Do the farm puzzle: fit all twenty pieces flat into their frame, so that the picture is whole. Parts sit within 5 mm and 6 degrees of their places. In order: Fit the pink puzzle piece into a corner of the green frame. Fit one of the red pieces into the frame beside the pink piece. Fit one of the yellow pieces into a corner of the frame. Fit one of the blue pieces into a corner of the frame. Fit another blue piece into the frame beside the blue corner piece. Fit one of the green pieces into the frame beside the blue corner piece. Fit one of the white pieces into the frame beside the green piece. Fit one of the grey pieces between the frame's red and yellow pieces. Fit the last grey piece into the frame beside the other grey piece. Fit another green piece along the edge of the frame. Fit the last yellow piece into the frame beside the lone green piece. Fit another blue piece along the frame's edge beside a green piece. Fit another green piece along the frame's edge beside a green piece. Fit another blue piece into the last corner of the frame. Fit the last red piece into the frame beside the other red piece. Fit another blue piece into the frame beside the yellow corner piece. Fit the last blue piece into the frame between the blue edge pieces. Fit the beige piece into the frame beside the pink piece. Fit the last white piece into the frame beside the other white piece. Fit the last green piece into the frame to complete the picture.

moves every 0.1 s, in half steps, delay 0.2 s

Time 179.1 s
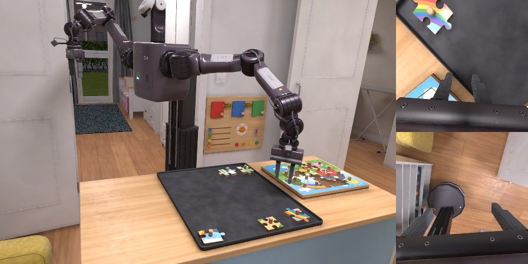C516 R349545617500600500436500577110e368468691 L581620496500600500408500540036e555515557

L405500416
L407500416
L407500416e466520427
L407498416e457526426
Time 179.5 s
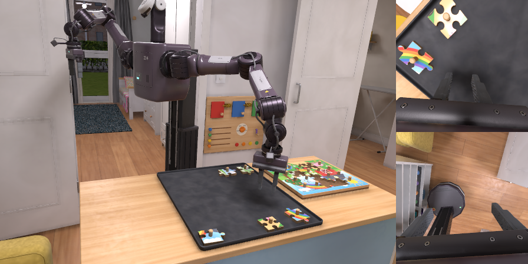C516 R349545617500600500436500577110e368468691 L560620476500600500408499540036e551517544

L409498416e448518419
L407500416e434516418
L407500416
L407502416
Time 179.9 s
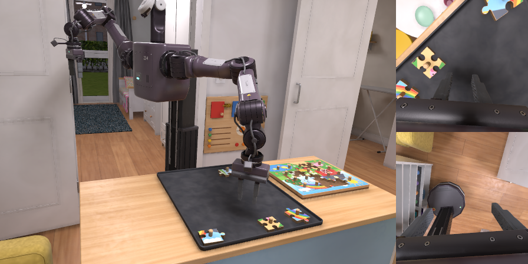C516 R349545617500600500436500577110e368469691 L540620457499600500408499540036e541522528

L412504419
L424512432
L441520447
L462524466
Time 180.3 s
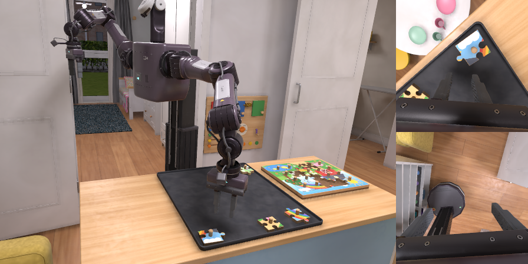C516 R349545617500600500436500577110e368468691 L519622438499600501408499540036e521526510

L479522485
L493512497498500498500
hold
hold
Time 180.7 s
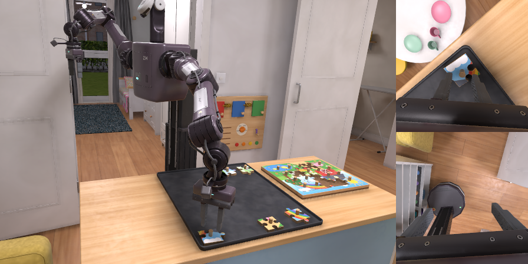C516 R349545617500600500436500577110e368469691 L512627431500600500409499540036e503533502

hold
hold
hold
L501496504
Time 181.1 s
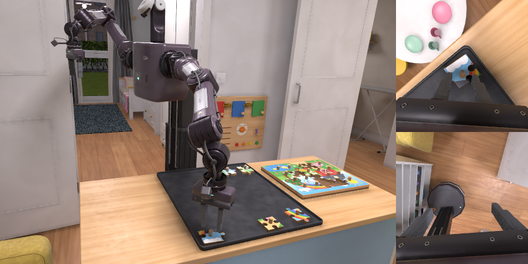C516 R349545617500600500436500577110e368469691 L512627431500600500408500540036e503533502

hold
L501496506
hold
hold
hold
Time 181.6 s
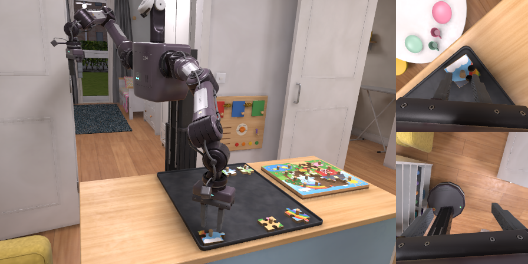C516 R349545617500600500436500577110e368469691 L512627431500600500409500540036e503533502

L499514504
L497528505500500500464e475524496
L497528505e477522498
L499520504e482518499
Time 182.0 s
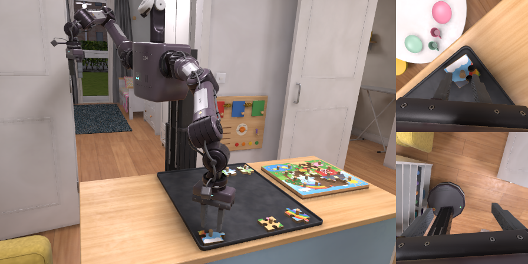C516 R349545617500600500436500577110e368469691 L512629431500600500408500540036e503534502

Le488512498
L501500504
hold
hold
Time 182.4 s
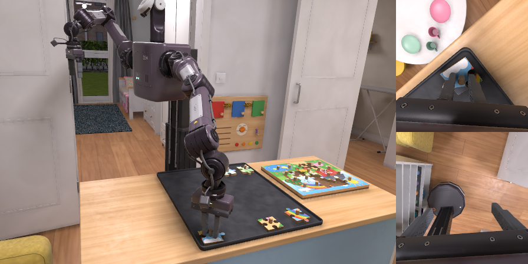C516 R349545617500600500436500577110e368468691 L512634431500600500408500540016e499537502

hold
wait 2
L501482504
L501464504
L501448506
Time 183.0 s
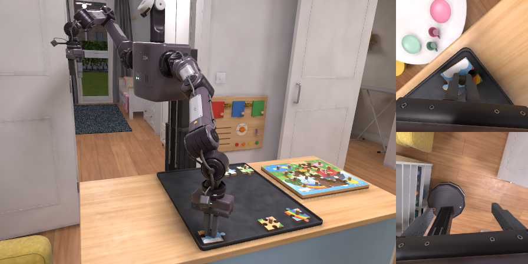C516 R349545617500600500436500577110e368468691 L512633431500600500409500540011e499538502

L499442506
L499450506
L499464506
L499482504
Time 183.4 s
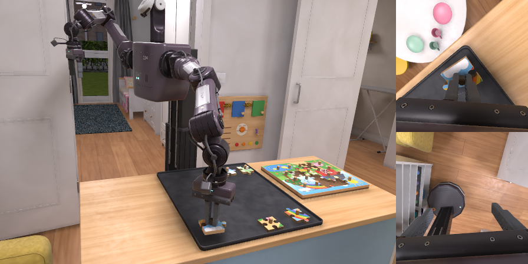C516 R349545617500600500436500577110e368468691 L512623431500600500409500540011e505531502

hold
L501498504
hold
hold
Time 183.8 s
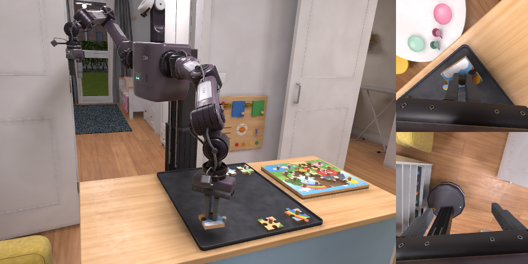C516 R349545617500600500436500577110e368468691 L512620431500600500408500540011e506529503

hold
B497501500
B488504500
B475509500
L508496509500500502500 B463514501
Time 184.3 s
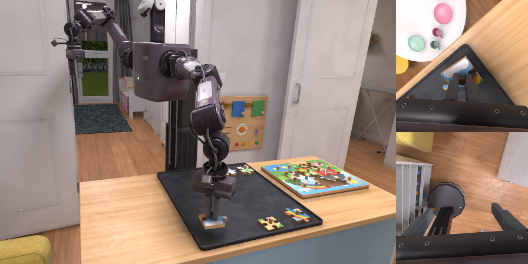C516 R349545617500600500436500577110e368468691 L512620431500600500408500540011e506529503

B454518501
B447520501
B444521501
B444521501
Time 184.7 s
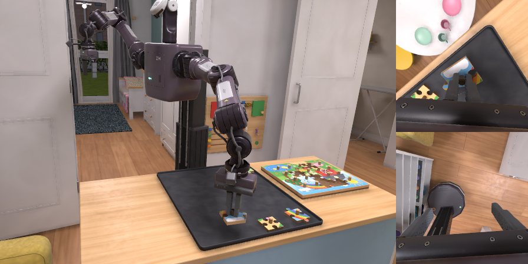C516 R368545624500600500436500577110e384469697 L531619438499600500408499540011e522529508

B448519501
B454517501
B463514500
B475509500
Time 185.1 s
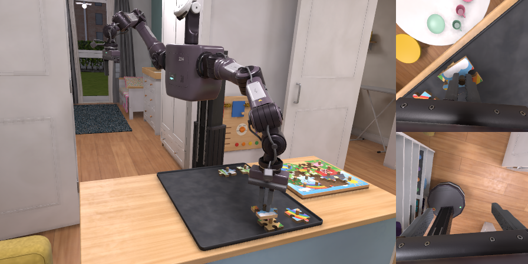C516 R392545632500600500436500577110e408468705 L556620447499600500408499540011e546529517

B487504500
hold
hold
hold
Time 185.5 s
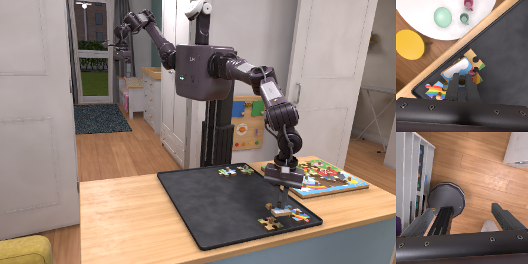C516 R402545635500600500436500577110e420468709 L566620450499600500408499540011e558529521

hold
hold
L505496505
hold
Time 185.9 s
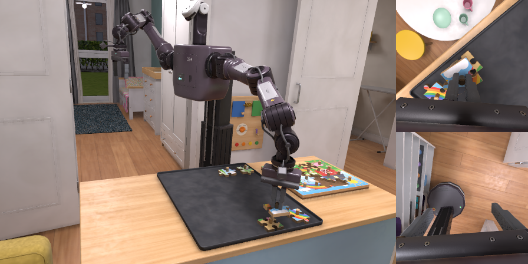C516 R401545635500600500436500577110e419468709 L564620450500600501408500540011e558529521

hold
hold
L503498506
L517498519
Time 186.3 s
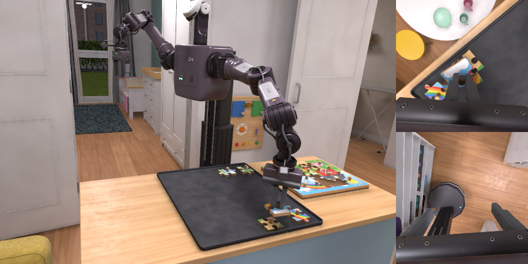C516 R401545635500600500436500577110e420468709 L565620450500600500408499540011e558529521

L534496533
L550494546
L562496559
L574498569500498500500
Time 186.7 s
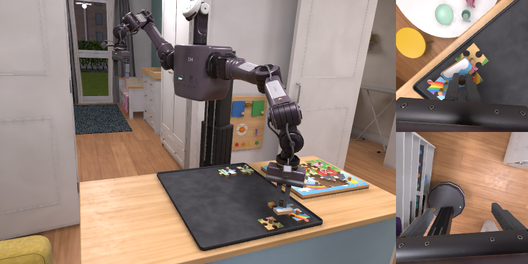C516 R401545635500600500436500577110e420468709 L570620454500600500408500540011e565527524

L581498576
L588498581500498500500
L591496582e564484568
L588496581500498502500e556490568
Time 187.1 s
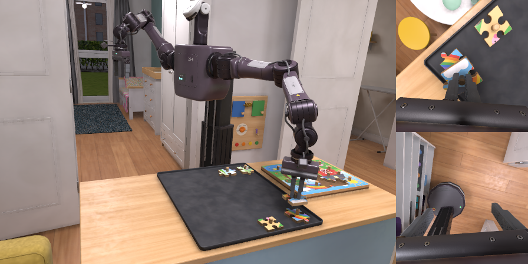C516 R401545635500600500436500577110e420468709 L587620469500600500408500539011e584523536

L588498581
L588500581500498500500
L588498579
L588498581500498500500
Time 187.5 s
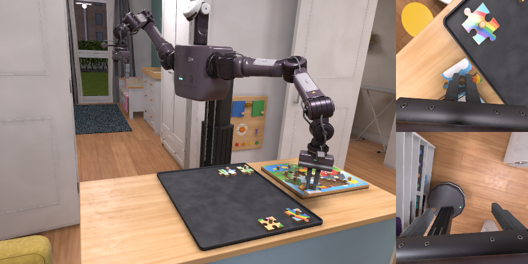C516 R401545635500600500436500577110e420468709 L607620487499600500407499538011e597519552

L590498580
L588498579500498500500e518492550
L590498580e516496546
L590500580500498498500e513500542
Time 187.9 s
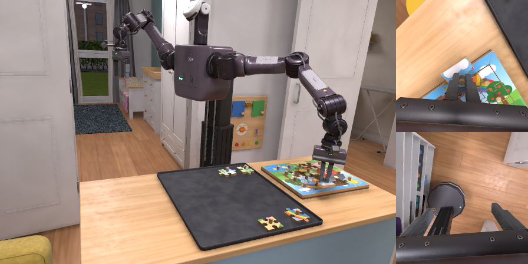C516 R401545635500600500436500577110e420468709 L626620504499600500407499536011e604516565

L586500577e510500535
L574504567500498500500e505502519
L560510555
L541516538
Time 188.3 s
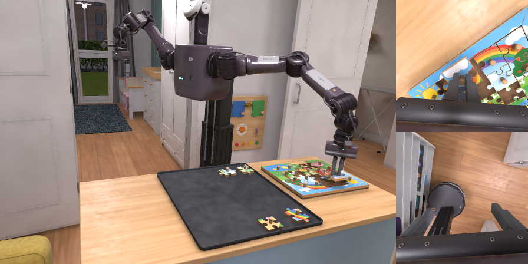C516 R401545635500600500436500577110e419468708 L646620521500600500406500535011e607515575

L524516522
L510508511
hold
hold
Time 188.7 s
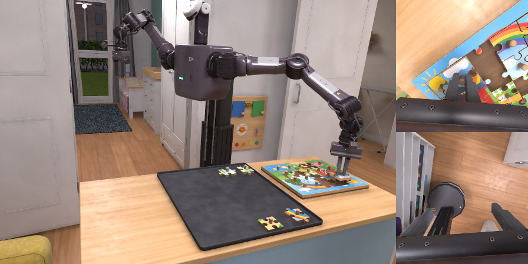C516 R401545635500600500436500577110e419468708 L654624528500600500406500535011e607517576

L499514508500498500500
L500528512
L501520508
hold
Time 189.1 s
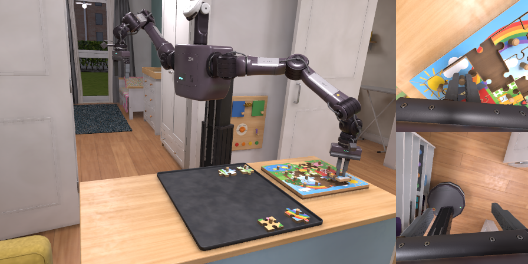C516 R401545635500600500436500577110e419468708 L654626529500600500406500534011e607518576

hold
hold
L499500504
L501504504498500498500
L501508504
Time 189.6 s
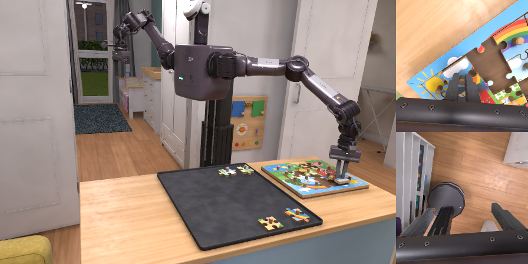C516 R401545635500600500436500577110e419468708 L654628529500600500406500534011e607520576

L500510502
L500510500
L498508500
L498508502
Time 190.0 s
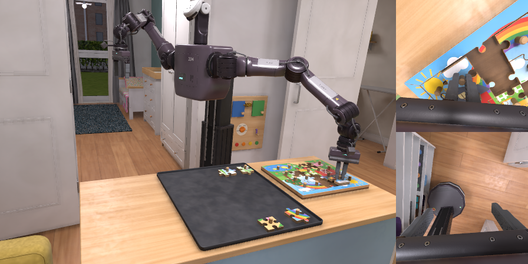C516 R401545635500600500436500577110e419468708 L654630529500600499406501534011e607521576

L499510504
hold
L500500502
hold
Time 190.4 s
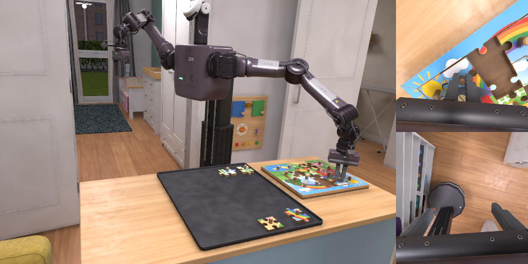C516 R401545635500600500436500577110e419468708 L654632530500600499406501534011e607523576

hold
L500496502500500500525
hold
hold
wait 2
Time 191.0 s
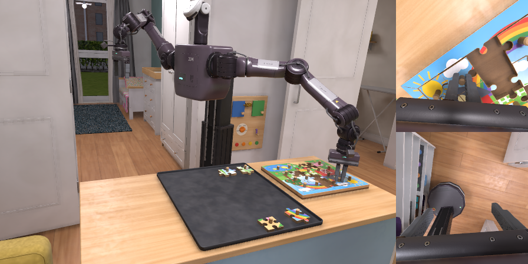C516 R401545635500600500436500577110e419468708 L654632530500600500406501534011e607523575

hold
hold
hold
L498474500
L493452495
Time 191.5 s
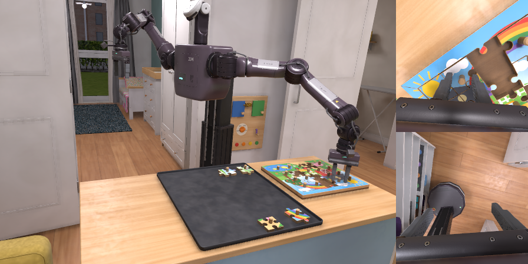C516 R401545635500600500436500577110e419468708 L654632530500600500406501534036e607523575

L472450478500504500500
L445460452500510500500
L425474429500514500500
L413488415500516502500
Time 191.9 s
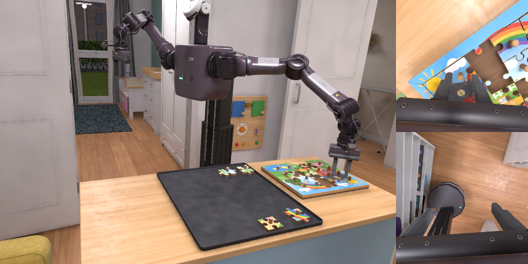C516 R401545635500600500436500577110e419468708 L651624527501600499406501535036e607517577

L406496412500516502500
L404498410500516500500
L407498414500516500500
L407498414500518500500
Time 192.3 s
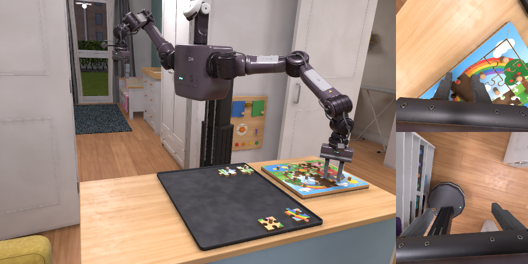C516 R401545635500600500436500577110e419468708 L636621512500600500410500544036e605515569

L408498412500516500500
L406498410500516500500
L408500412498516500500
L411502415498516500500
